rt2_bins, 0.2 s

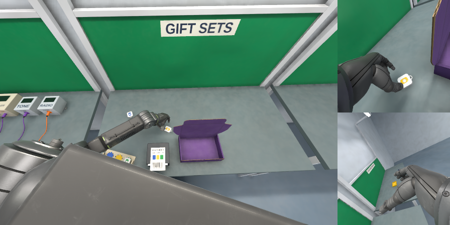R 395 -467 605, 93 -5 -37, -5 -100 2, 81, tips 13 -10 103, 18 89 104, 3 90 105, -11 90 102, -24 88 86. L 445 134 64, -5 -24 -97, -98 20 0, 26, tips 12 -12 104, 12 -66 106, 5 -37 62, -9 -34 56, -18 -33 50. Base. Head 17 57. Camera 118 19 744, 51 16 -84, 29 -96 0

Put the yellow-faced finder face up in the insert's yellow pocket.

0 128 128 128 128 128 128 0 128 128 128 128 128 128 128 128 128 128 128 128 128 128 128 128 128 126 128 128 128 167 128 129 128 128 126 128 128 128 128 128 128 128 128 128 128 128 128 128 128 128
